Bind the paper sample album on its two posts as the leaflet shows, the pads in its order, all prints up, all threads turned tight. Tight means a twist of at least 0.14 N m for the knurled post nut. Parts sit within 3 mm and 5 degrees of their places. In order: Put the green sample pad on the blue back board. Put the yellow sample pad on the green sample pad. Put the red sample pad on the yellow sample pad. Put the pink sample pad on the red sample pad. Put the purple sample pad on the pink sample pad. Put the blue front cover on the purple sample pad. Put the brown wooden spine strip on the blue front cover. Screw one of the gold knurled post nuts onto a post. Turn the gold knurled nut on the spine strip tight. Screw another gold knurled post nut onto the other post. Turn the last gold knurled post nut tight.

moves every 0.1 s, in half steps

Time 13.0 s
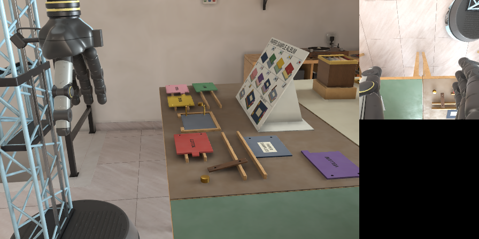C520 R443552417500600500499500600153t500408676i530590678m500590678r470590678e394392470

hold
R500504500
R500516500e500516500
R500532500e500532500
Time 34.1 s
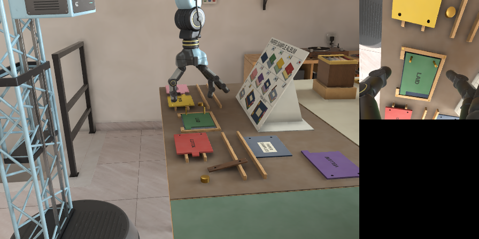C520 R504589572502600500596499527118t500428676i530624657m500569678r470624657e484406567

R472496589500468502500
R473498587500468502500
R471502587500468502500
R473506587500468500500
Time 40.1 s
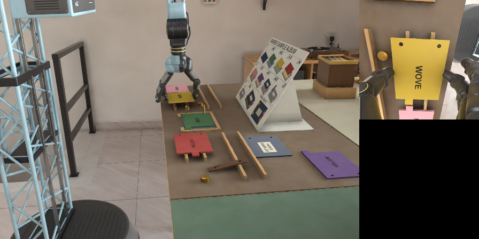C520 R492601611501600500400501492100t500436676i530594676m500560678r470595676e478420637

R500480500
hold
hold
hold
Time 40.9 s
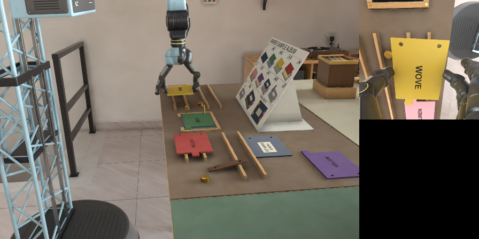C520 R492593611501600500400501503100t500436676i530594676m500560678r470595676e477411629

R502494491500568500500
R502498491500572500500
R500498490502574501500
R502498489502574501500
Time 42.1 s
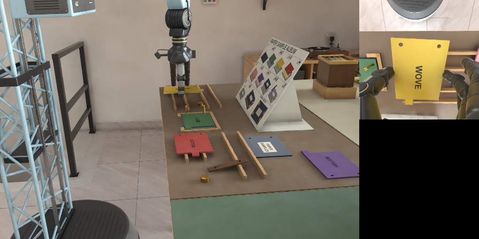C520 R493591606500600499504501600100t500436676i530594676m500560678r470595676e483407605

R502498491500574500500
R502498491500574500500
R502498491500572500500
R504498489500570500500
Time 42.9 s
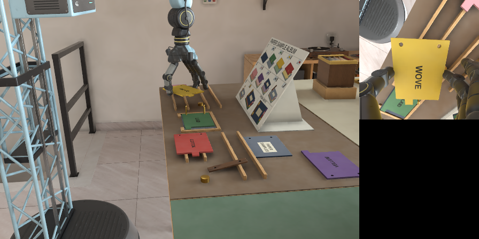C520 R496590597500600500584500555100t500436676i530594676m500560678r470595676e484406595

R524492412500528498500
R524496412500526500500
R526498412500528500500
R528502411500528500500
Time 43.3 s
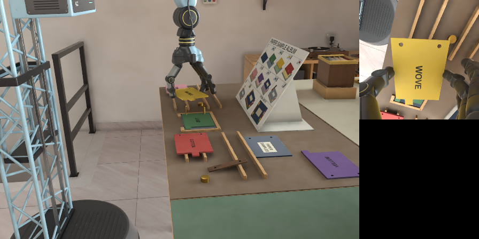C520 R501589579500600500593500537100t500436676i530594676m500560678r470595676e484405578

R525506414500528498500
R525508414500526498500
R525512414500526498500
R526514418500526498500
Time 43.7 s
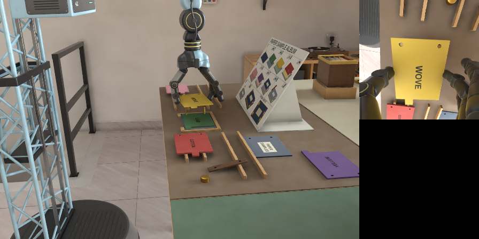C520 R506591561501600500598499518100t500436676i530594676m500560678r470595676e484408562

R518518438500520500500
R512520462500512500500
R505514485
hold
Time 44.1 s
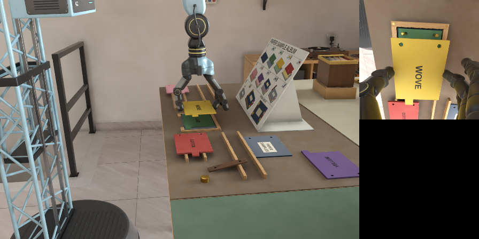C520 R509595552501600500600499508100t500436676i530594676m500560678r470595676e484412554

R498500500500500498500
hold
R500500500
hold
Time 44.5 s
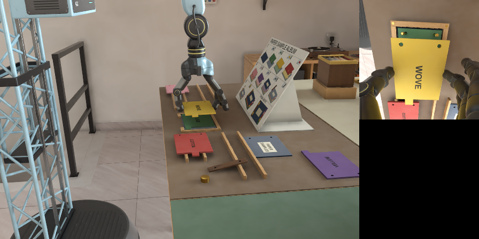C520 R509595552501600500600499508100t500436676i530594676m500560678r470595676e485412555

R500498502
R497500513
R496504526
R496510526
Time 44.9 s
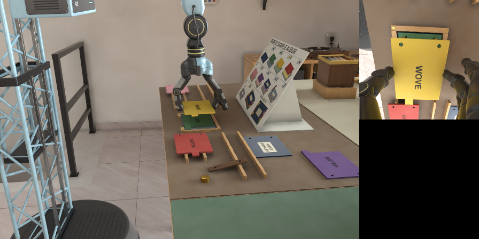C520 R509595555502600500600499508100t500436676i530594676m500560678r470595676e485412557

R498512517
R499508506
hold
hold
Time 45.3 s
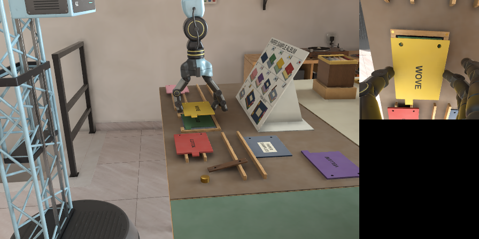C520 R508597556501600500600499508100t500436676i530594676m500560678r470595676e486414559

R500500500
hold
R500504500500500502500
R500510500
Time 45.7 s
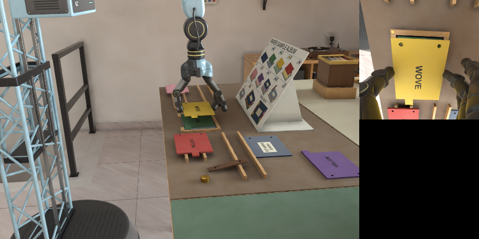C520 R508597556501600500600499508100t500436676i530594676m500560678r470595676e487414559

R500518500
R500522498
R500526500
R500526500
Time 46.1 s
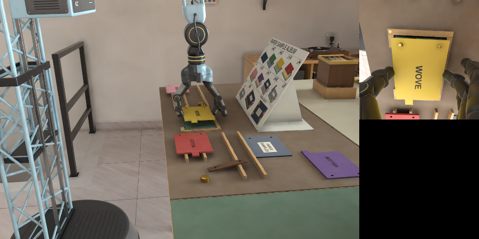C520 R508602556500600500600500508100t500436676i530594676m500560678r470595676e488418558

R500518500
hold
hold
hold
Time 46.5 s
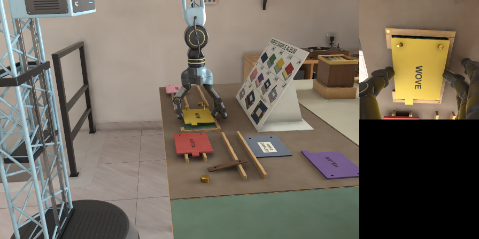C520 R508604556501600500600499508100t500436676i530594676m500560678r470595676e489420558

Rt500508500m500487500
Rt500501500m500500501
Rt500499500m500501500
hold
Rt500499500m500500499
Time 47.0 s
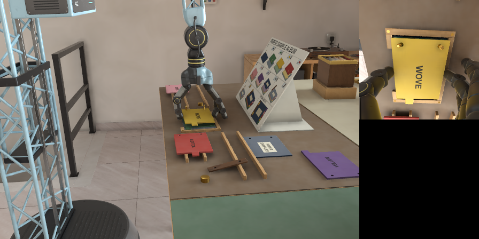C520 R508604556501600500600499508104t500435676i530594676m500562678r470595676e489420558

Rt500498501i500502499m500501500r500502499
Rt500496501i500504498m500502500r500504498
R500500500t500496500i500507497m500503500r500507497
Rt500495500i500514493m500505500r500516491
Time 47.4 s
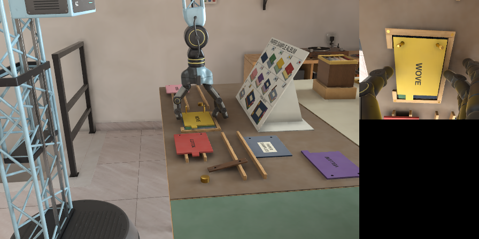C520 R508604556501600500600499508109t500432677i530598674m500564678r470599675e489420558

Rt500495499i500516491m500506500r500516490
Ri500516490m500504500r500518487
Ri500514490r500514490
Rt500499500i500511492r500510492
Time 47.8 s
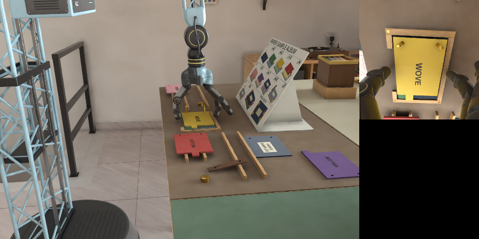C520 R508604556501600500600499508119t500427676i530617663m500569678r470619661e489420558

Rt500501500i500508494
R500496500
R500480500r500501499
R500462498
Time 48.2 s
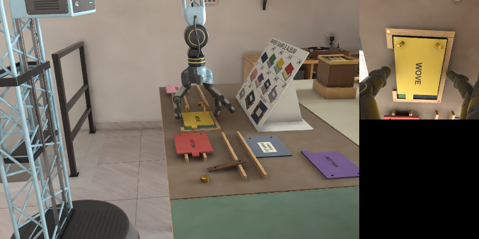C520 R508602556501600500600499508118t500428676i530624658m500569678r470624657e489419558

R499444486i500501499
R497436470
R493450446
R492472424i500502498
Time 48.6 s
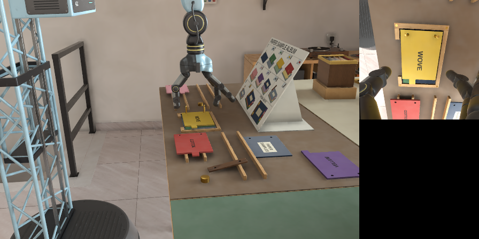C520 R508591551501600499600499508118t500428676i530623658m500569678r470624657e483409554

R492488414
R491492412
R492494414
R492496414
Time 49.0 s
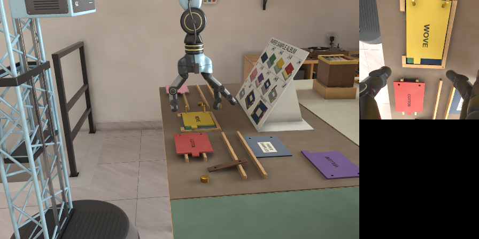C520 R506589533501600500600499508118t500428676i530623659m500569678r470624657e477408539

R492500414
R492502414
R490506414
R492510414500500500500
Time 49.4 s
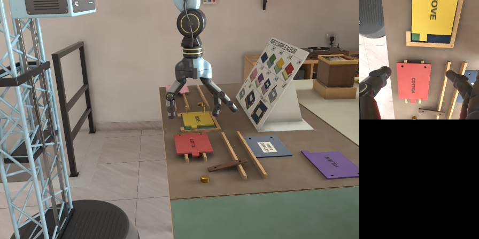C520 R504589515501600500600499508118t500428676i530623659m500569678r470624657e470410525

R490514414e464524426
R491514420e465524432
R494518440500500500500e478524452
R496520466e494522475
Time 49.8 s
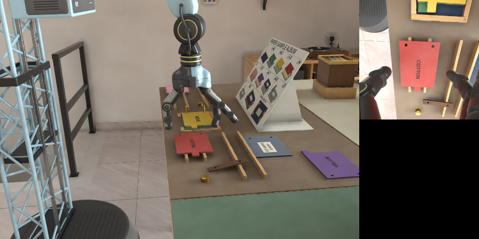C520 R502592499500600500600500508118t500428676i530623659m500569678r470624657e464415511

R501514487e502514491
R499506496e502504500
Re500500502
hold
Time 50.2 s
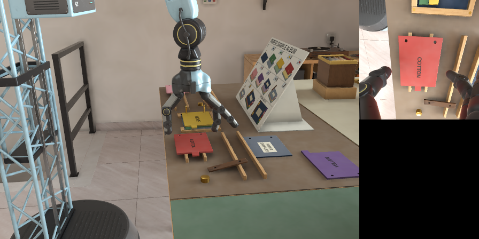C520 R502594497500600500600500508118t500428676i530623659m500569678r470624657e464417510

R500502502
R501518504
R503534505
R503540503
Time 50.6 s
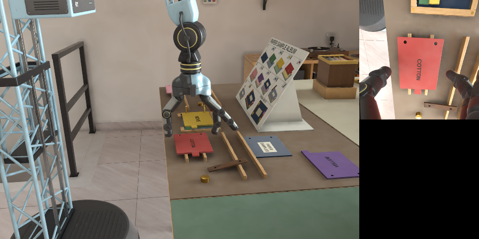C520 R502598498500600500600500508118t500428676i530623659m500569678r470624657e466420510

R502536501
R498532500
R500526500
R500516500
